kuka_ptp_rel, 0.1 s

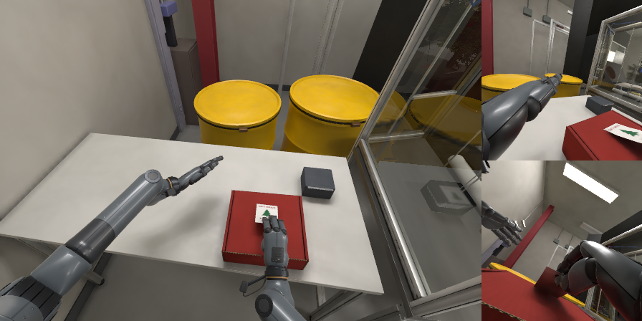R joints -11 19 -51 99 66 51 -56, 472 -34 136, 90 14 -42, 43 -6 90, 0, tips 17 42 122, 24 53 124, 6 54 124, -13 47 120. L joints 10 38 -19 88 106 -35 -21, 587 153 159, 6 -81 -59, -94 16 -31, 28, tips 58 -103 74, 33 -143 96, 6 -153 101, -22 -144 97. Torso joints 813. Base. Head 7 46. Camera 131 10 769, 69 8 -72, 12 -99 0

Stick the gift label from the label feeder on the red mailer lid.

R: PTP_REL {A1 -1.02, A2 -0.40, A3 1.12, A4 1.29, A5 1.99, A6 -2.21, A7 -2.06}
R: GRIP(0.4)
L: PTP_REL {A1 0.51, A2 -0.76, A3 0.01, A4 -0.90, A5 0.13, A6 -1.95, A7 -4.18}
L: GRIP(28.1)
